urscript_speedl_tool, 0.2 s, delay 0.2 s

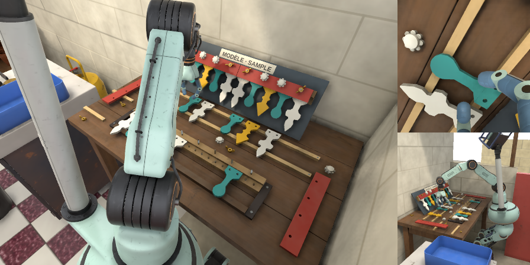R -62 609 823, -7 99 -8, 60 10 79, 85, tips 0 -95 140, 24 14 147, -25 14 147. Base. Camera 676, -1 71 70, 100 2 0

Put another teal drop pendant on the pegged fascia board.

speedl(in_tool([0.000, 0.000, 0.000, 0.00, 0.00, 0.00]), a=5)
rq_move(101)
set_thumb([0.000, 0.000, 0.000])
set_index([0.000, 0.000, 0.000])
set_middle([0.000, 0.000, 0.000])
set_base([0.000, 0.000, 0.00])
